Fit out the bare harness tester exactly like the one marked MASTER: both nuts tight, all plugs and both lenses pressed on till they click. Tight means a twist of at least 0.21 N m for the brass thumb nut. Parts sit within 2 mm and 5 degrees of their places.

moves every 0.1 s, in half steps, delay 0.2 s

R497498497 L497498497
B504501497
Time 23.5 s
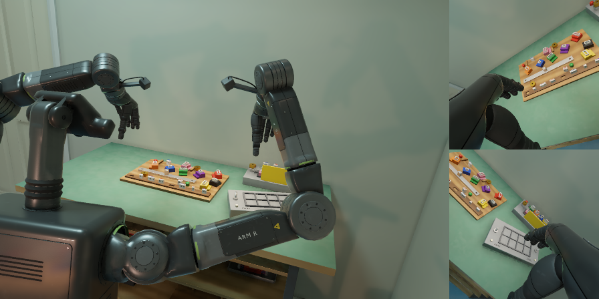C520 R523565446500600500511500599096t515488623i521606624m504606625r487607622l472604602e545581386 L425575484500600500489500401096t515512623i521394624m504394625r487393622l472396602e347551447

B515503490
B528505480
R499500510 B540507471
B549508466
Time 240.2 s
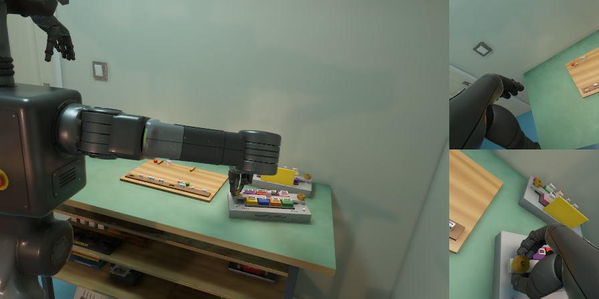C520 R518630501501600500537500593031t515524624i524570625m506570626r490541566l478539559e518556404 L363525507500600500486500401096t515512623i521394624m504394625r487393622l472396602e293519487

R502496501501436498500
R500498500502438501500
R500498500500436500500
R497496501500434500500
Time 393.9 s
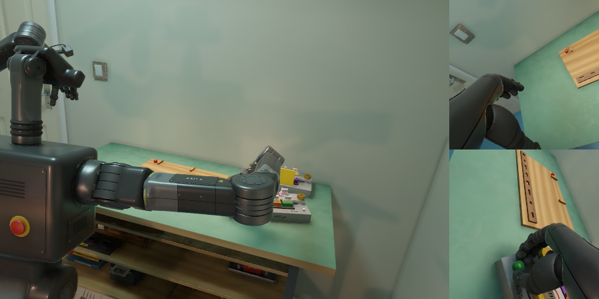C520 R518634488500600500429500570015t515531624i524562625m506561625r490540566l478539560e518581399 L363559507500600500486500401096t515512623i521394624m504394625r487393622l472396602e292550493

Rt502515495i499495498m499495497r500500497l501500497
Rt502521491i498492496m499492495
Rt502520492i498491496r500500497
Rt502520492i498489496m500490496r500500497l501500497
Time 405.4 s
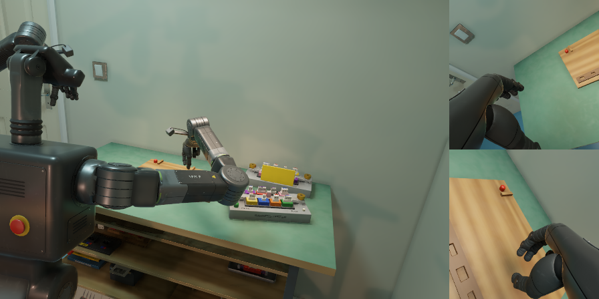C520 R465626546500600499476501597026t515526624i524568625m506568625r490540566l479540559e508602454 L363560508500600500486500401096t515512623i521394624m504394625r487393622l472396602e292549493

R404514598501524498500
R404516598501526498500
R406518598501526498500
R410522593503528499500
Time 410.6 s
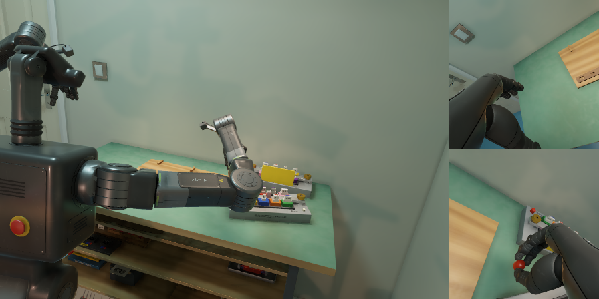C520 R515619530500600501550500586009t514535623i524559626m505559624r490543556l478542550e517596435 L363559507500600500486500401096t515512623i521394624m504394625r487393622l472396602e292549493

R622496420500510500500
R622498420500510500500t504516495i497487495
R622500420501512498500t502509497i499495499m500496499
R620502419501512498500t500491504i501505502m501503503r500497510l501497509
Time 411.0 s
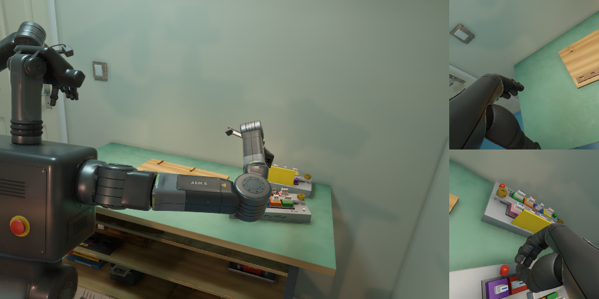C520 R539618514500600500557500582000t515544621i523553623m505555623r490543556l478542550e520591418 L363559507500600500486500401096t515512623i521394624m504394625r487393622l472396602e292550493

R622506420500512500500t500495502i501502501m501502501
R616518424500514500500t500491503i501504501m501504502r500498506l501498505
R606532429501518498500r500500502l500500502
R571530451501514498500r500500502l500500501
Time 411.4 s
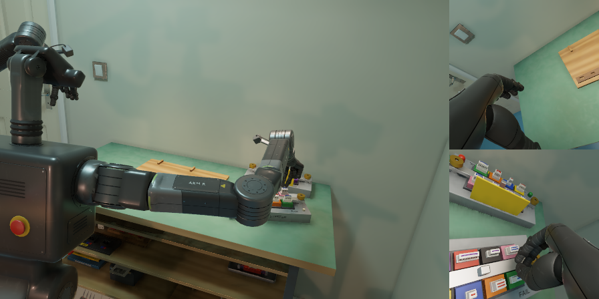C520 R564619498500600500563500578000t515540623i523555625m506556624r490540563l479539557e520587408 L363559507500600500486500401096t515512623i521394624m504394625r487393622l472396602e292550493

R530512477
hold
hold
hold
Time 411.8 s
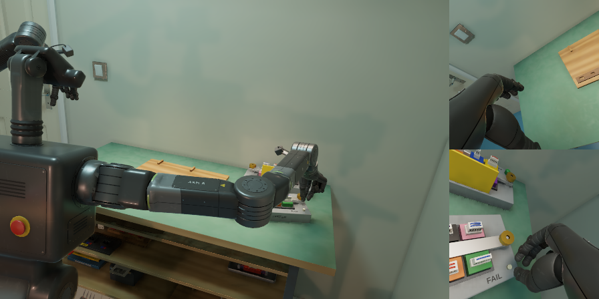C520 R579625488499600501569500572007t515536624i524557625m507558625r490540566l479539559e519586405 L363559507500600500486500401096t515512623i521394624m504394625r487393622l472396602e291550493

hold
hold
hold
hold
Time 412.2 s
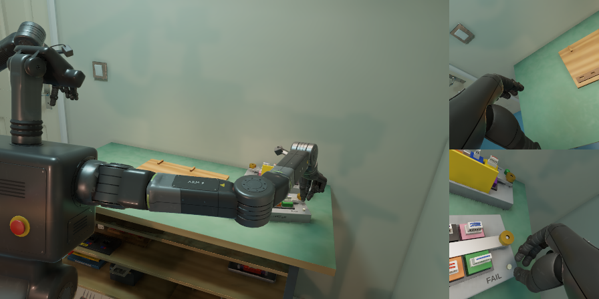C520 R579625488500600501569500572007t515536624i524557625m507558625r490540566l479539559e519586405 L363559507500600500486500401096t515512623i521394624m504394625r487393622l472396602e291550493

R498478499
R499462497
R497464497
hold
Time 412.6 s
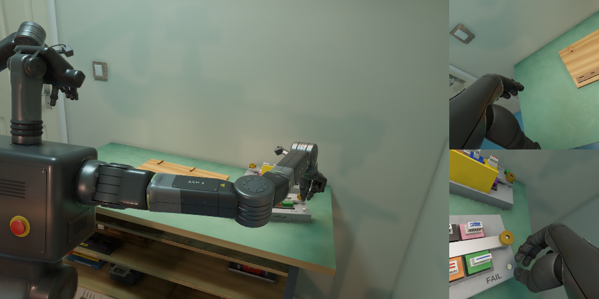C520 R579624488500600501569500572007t515536624i524557625m507558625r490540566l479539559e519586406 L363559507500600500486500401096t515512623i521394624m504394625r487393622l472396602e292550493

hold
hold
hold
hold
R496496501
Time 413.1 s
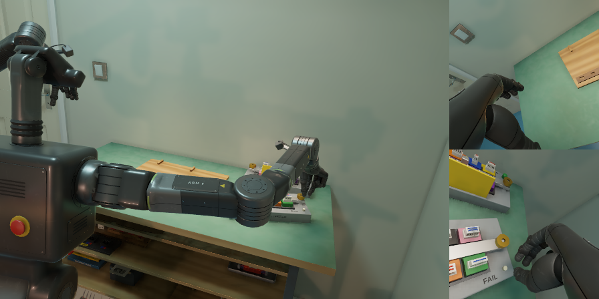C520 R579620488500600501569500572007t515536624i524557625m507558625r490540566l479539559e519586406 L363559507500600500486500401096t515512623i521394624m504394625r487393622l472396602e291550493

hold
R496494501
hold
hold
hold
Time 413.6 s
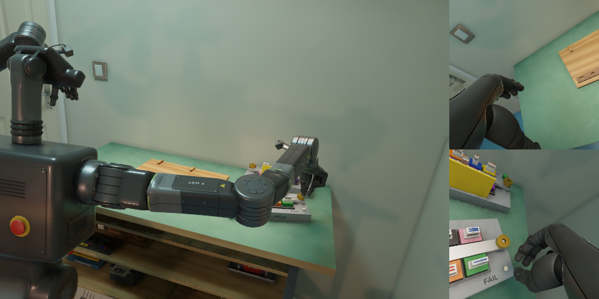C520 R579619488500600501569500572007t515536624i524557625m507558625r490540566l479539559e519586406 L363559507500600500486500401096t515512623i521394624m504394625r487393622l472396602e291550493

Rt500499501i500502501
R498498499t499490502i500513503m499495496
Rt499475503i497529503m498484478
Rt500461500i495539500m499484460
Rt501465498i495534496m500492460
Rt501474496i495521495m501501471
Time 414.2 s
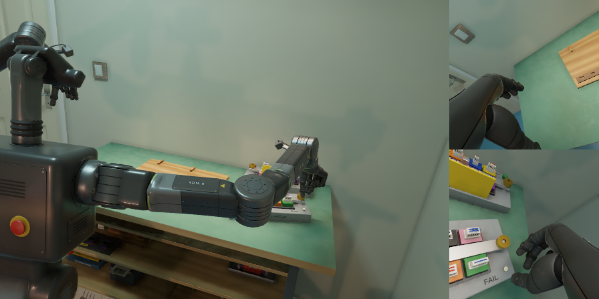C520 R579620488500600501569500572026t514521627i523577629m505546612r490540566l479539559e519586406 L363559507500600500486500401096t515512623i521394624m504394625r487393622l472396602e291550493

Ri495509497
hold
hold
R484478509494500494500t500505501i500494501
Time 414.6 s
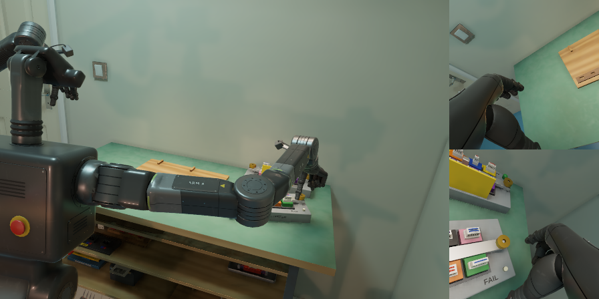C520 R579620488500600501569500572069t515489623i516602625m506543575r490540566l479539559e519586406 L363559507500600500486500401096t515512623i521394624m504394625r487393622l472396602e291550493

R468458525488500487500t500511501i500488501
R441450551483498481500t500514501i500488501
R420458569480498478500t500513500i500493499
R402466584478500477500t500512500i500492499
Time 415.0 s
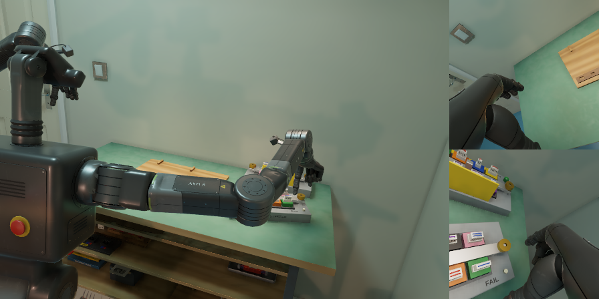C520 R575615491505600495569500572058t515496624i515595626m506543575r490540566l479539559e520587409 L363559507500600500486500401096t515512623i521394624m504394625r487393622l472396602e291550493

R396474590480500478500t500513500i500489500
R394482594480500478500t500513500i500488500
R393488592480500478500t500511500i500488500e473512618
R393494592481500481500t500509500i500488500
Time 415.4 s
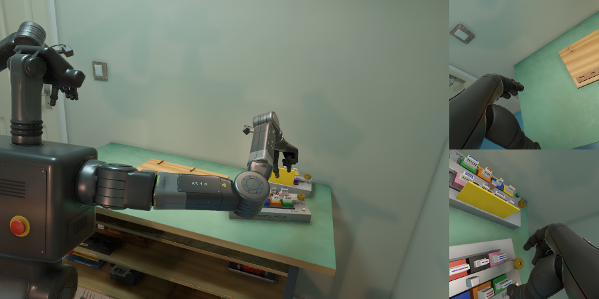C520 R557609508520596482569499573037t515511624i515583625m506543575r490540566l479539559e519593425 L363559508500600500486500401096t515512623i521394624m504394625r487393622l472396602e292550493

R393498592481498481500t500508500i500490500
R395504592481498481500t500503500i500495500
R396510590480498478500t500503500i500497500
R396518590480500478500t500501500i500497500
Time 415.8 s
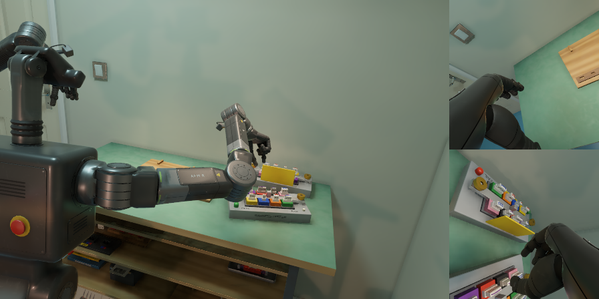C520 R537608526533590470568500573019t515522625i515570625m506543575r490540566l479539559e513595448 L363559507500600500486500401096t515512623i521394624m504394625r487393622l472396602e292550493

R397530587479500476500t500508498i501490498m500500498r500500498l500500499
R415556572479500476500t500501500i500498500m500501500r499500500l501500500e417508583
R436582554480498478500t499501500i499502500
R465604528488498485500t500498501i499505501m500500501r500500501l500500501
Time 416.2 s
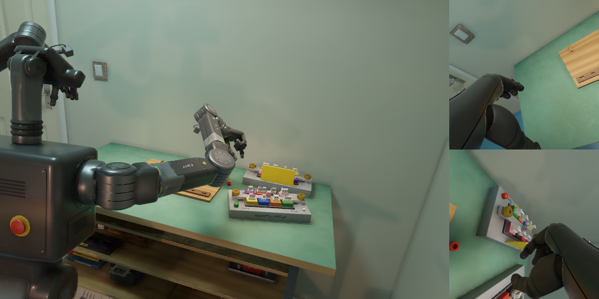C520 R518613544546578458568500573012t515527624i516564625m506543574r490540566l479539559e498595470 L363559508500600500486500401096t515512623i521394624m504394625r487393622l472396602e292549493

R486610510
R501596498
R501568498
R499536497
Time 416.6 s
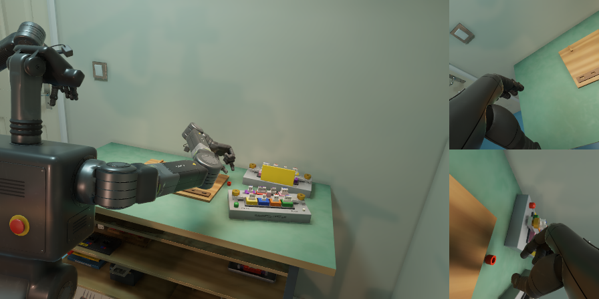C520 R512633549552570452568499573015t515525624i515568625m506544574r490540566l478539560e488603478 L363560508500600500486500401096t515512623i521394624m504394625r487393622l472396602e292549493

hold
hold
hold
hold
